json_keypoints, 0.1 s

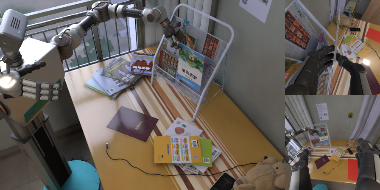R 419 -145 856, 50 81 -33, 85 -53 -3, 126, tips 0 -75 145, 23 74 147, 0 74 147, -23 74 147. L 576 679 461, 72 -19 -66, -30 -95 -5, 0, tips 0 14 143, 23 -2 147, 0 -2 145, -23 -3 144. Base. Camera 1005 -575 1444, -34 60 -72, 89 45 -4
{"right": {"points": [359.6, -242.1, 895.4, 357.3, -106.6, 858.4, 480.9, -184.4, 854.2], "thumb": [0.0, -75.3, 145.1], "index": [23.0, 73.6, 146.7], "middle": [0.0, 73.6, 146.7], "ring": [-23.0, 73.6, 146.7]}, "left": {"points": [488.8, 701.9, 540.0, 572.8, 669.6, 460.1, 578.7, 688.6, 461.1], "thumb": [0.0, 14.4, 143.1], "index": [23.0, -1.8, 146.5], "middle": [0.0, -2.4, 145.0], "ring": [-23.0, -2.6, 144.5]}, "base": [0.0, 0.0, 0.000]}

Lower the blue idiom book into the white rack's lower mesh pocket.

{"right": {"points": [360.0, -242.1, 895.4, 357.6, -106.6, 858.4, 481.2, -184.4, 854.1]}, "left": {"points": [495.8, 721.3, 526.2, 580.1, 687.4, 447.2, 586.2, 706.4, 448.1], "thumb": [0.0, -7.0, 133.3], "index": [23.0, 19.2, 132.6], "middle": [0.0, 13.3, 135.9], "ring": [-23.0, 12.4, 136.5]}}
